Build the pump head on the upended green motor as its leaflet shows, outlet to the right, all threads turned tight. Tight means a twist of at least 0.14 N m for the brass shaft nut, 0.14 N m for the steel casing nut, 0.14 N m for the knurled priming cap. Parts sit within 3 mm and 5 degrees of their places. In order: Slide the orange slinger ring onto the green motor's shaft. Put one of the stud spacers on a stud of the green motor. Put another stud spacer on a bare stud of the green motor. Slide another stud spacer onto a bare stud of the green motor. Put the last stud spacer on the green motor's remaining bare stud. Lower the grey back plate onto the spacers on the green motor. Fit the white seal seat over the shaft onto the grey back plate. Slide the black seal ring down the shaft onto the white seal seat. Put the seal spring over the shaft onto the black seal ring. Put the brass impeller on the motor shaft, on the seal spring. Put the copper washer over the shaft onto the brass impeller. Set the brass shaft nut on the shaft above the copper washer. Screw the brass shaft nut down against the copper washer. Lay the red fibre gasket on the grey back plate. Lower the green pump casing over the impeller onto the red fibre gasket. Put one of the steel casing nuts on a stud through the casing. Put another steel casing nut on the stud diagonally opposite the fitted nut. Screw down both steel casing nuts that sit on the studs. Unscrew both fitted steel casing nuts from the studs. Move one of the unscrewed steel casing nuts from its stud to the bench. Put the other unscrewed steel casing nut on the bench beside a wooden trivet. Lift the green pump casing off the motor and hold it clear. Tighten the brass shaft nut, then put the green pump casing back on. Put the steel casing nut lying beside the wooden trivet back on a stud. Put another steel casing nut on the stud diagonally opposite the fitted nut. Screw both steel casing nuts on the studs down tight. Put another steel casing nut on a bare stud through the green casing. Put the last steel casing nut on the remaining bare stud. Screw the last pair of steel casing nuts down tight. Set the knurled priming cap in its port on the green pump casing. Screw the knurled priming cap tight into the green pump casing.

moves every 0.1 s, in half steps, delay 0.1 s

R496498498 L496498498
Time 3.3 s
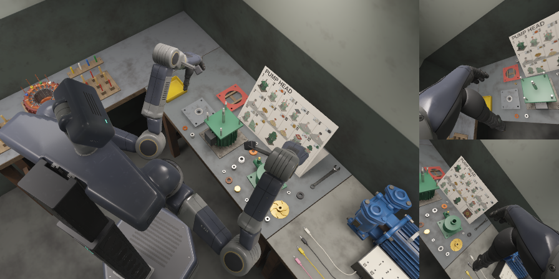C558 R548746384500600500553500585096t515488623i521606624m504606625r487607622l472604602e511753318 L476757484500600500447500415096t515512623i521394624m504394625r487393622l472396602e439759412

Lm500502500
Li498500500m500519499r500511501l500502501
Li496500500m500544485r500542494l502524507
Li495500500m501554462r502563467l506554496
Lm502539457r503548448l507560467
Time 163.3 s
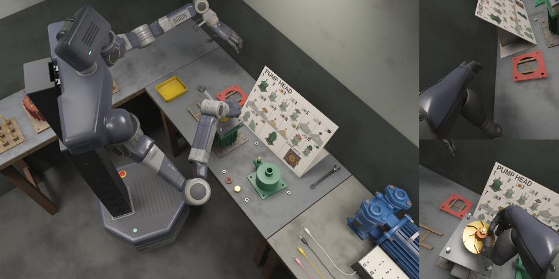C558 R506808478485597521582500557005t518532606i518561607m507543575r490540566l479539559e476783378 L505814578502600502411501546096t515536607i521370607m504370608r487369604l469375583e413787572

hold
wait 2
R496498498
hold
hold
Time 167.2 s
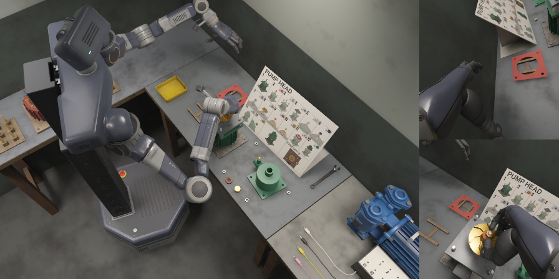C558 R504808481482597518571500570010t517529607i517564608m507543575r490540566l479539559e478782379 L505814578502600502411501546096t515536607i521370607m504370608r487369604l469375583e413787572

R500498500501468498500
R498498499501468498500e507492505
R498500499500468500500
R500500500502468501500
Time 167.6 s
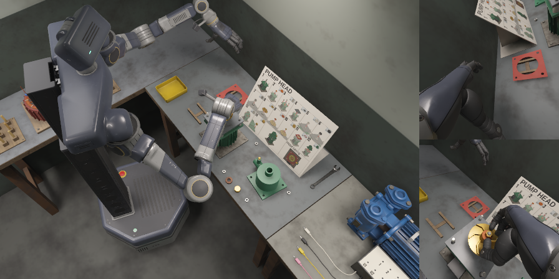C558 R504808481479597513550500587011t517529606i518565608m507543575r490540566l479539559e479780380 L505814578502600502411501546096t515536607i521370607m504370608r487369604l469375583e413787572

R498500499502470501500
R499498497500482500500
hold
hold
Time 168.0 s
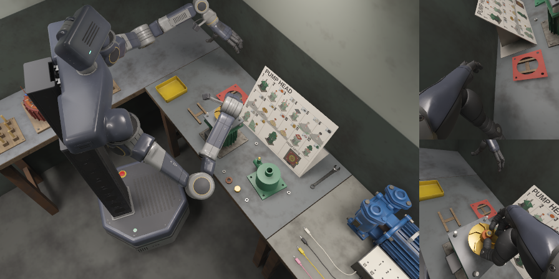C558 R504808481476597509534499594011t517529606i518565608m507543575r490540566l479539559e480780382 L505814578502600502411501546096t515536607i521370607m504370608r487369604l469375583e413787572

R496500498500500500500t500504500i500495500
Rt500505500
R498500499i501495500
Ri501494500
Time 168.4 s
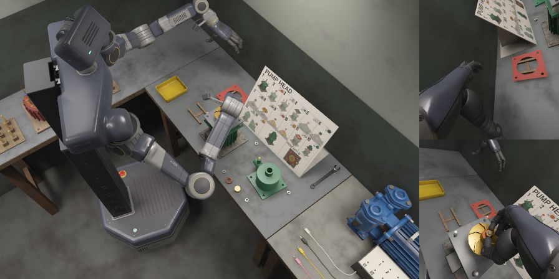C558 R504808480476597509534499594005t517532606i518561608m507543575r490540566l479539559e480780382 L505814578502600502411501546096t515536607i521370607m504370608r487369604l469375583e413787572

Rt500502500i500499499
Rt500502500
Rt500503498i501494497m500500499
Rt502513492i504484491m500500497r500500497l500500498
Rt503521486i505477484
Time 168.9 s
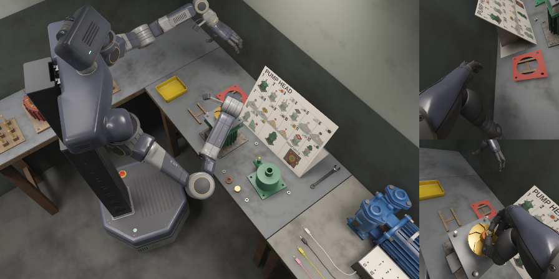C558 R504808481476597509534499594002t517535606i518559608m507543574r490540566l479539559e480780382 L505814578502600502411501546096t515536607i521370607m504370608r487369604l469375583e413787572

Rt503523484i506475481m500500497r500500497l501500497
Rt503524483i506475481m500500497r500500497
R497502497m500500497r500500497l501501498
R497504497500502500500i506474480m500500497r500500497l500500498
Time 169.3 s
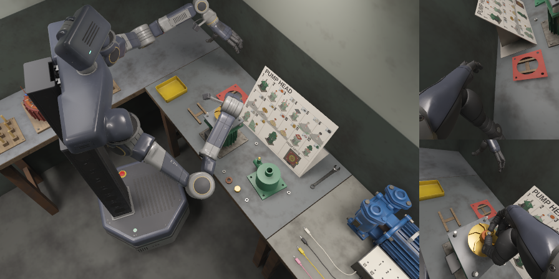C558 R504808481476597509534499594001t518535606i518559608m507543570r490540562l479539556e480780382 L505814578502600502411501546096t515536607i521370607m504370608r487369604l469375583e413787572

R497504497500516500500m500500497r500500497l500500498
R497504497500532500500e493500486
R497504497500538500500m500500497r500501498l500501498
R498504495499540502500
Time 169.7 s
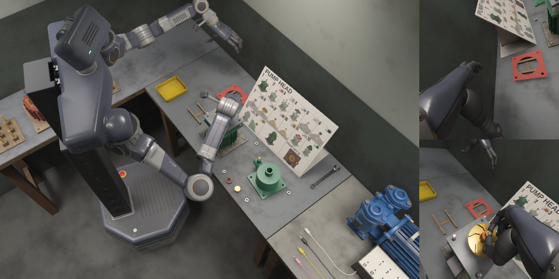C558 R504808481479597514551499586001t516535606i519559609m507544566r490540558l479540553e479780379 L505814578502600502411501546096t515536607i521370607m504370608r487369604l469375583e413787572

R498504495499538502500
R498504495500534500500t505523483m500501498r499501498l500501499
R498504495500532500500
R497504497498530499500e502500501
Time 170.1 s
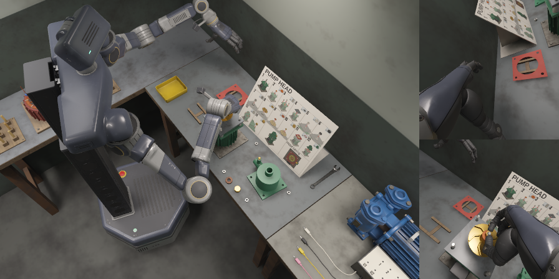C558 R504808481482597519569499572001t516535606i519559609m507544564r490541557l478541552e478781378 L505814578502600502411501546096t515536607i521370607m504370608r487369604l469375583e413787572

R499504497497520501500m500501499r500502499l500500499
R499504497499508502500
hold
R499504497500502500500
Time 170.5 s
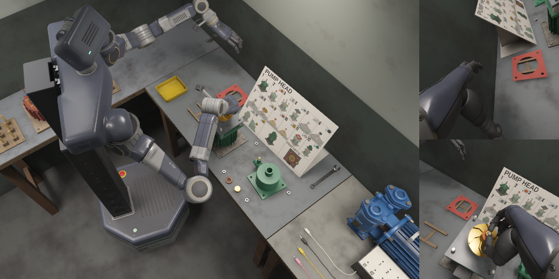C558 R504808481484597520577499564002t516535606i519559609m507545562r490543556l478541551e478781378 L505814578502600502411501546096t515536607i521370607m504370608r487369604l469375583e413787572

hold
hold
R497506497499516502500
R497506497499530502500
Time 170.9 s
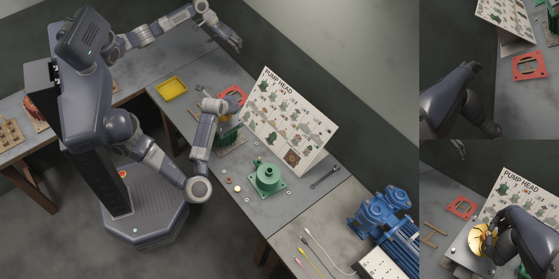C558 R504808481485597521580499561002t516535606i519559608m507545562r490543556l478541551e478781379 L505814578502600502411501546096t515536607i521370607m504370608r487369604l469375583e413787572

R497504497497534501500
R497504497500534500500
R497504497500536500500e508504518
R497504497499534502500
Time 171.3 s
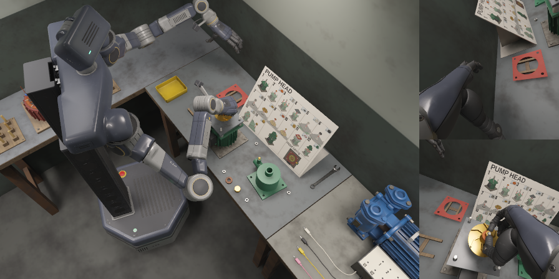C558 R504808481490596524591499542002t516535606i519559609m507545562r490543556l478541551e478783381 L505814578502600502411501546096t515536607i521370607m504370608r487369604l469375583e413787572

R497504497499522502500
hold
hold
R499504497499512502500
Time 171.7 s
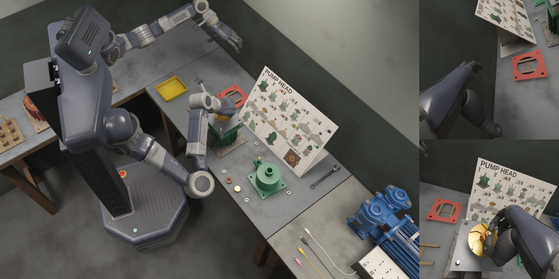C558 R504808481493596525595499531002t516535606i519559609m507545562r490543556l478541551e480783384 L505814578502600502411501546096t515536607i521370607m504370608r487369604l469375583e413787572

R497504497499524502500
R497504497500528500500
R497504497500530500500
R497504497499530502500
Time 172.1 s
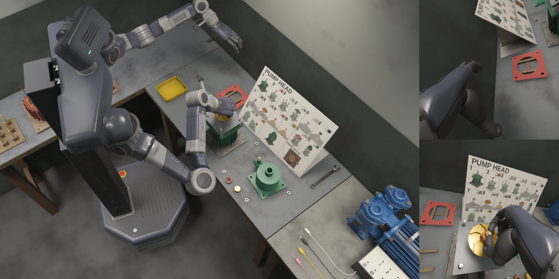C558 R504808481497596526599499516002t516535606i519559609m507545562r490543556l478541551e481784387 L505814578502600502411501546096t515536607i521370607m504370608r487369604l469375583e413787572

R497504497499528502500e512498529
R497504497499518502500
hold
R499504497t507524484
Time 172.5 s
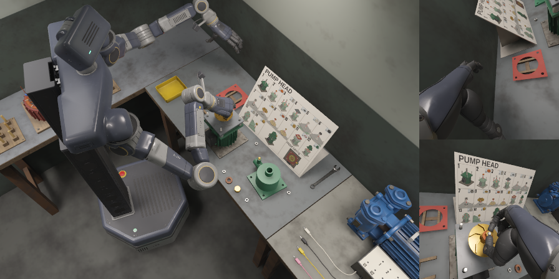C558 R504808481500597526600499501002t516535606i519559609m507545562r490543556l478541551e483784392 L505814578502600502411501546096t515536607i521370607m504370608r487369604l469375583e413787572

R499504497500502500500
hold
hold
Rt505519489i504479486
Rt502507497i501492496
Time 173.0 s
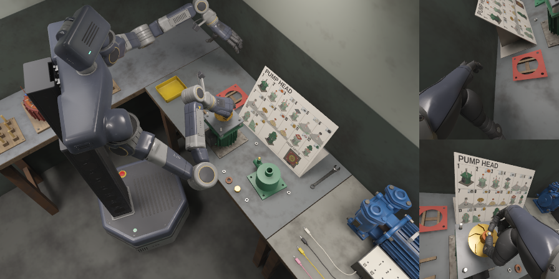C558 R504808481501596526600499501002t516535606i519559609m507545562r490543556l478541551e483784392 L505814578502600502411501546096t515536607i521370607m504370608r487369604l469375583e413787572

Rt500499500i500501500
Rt500498500i500502500
Rt500497500i500504500
Rt500496500i500505500
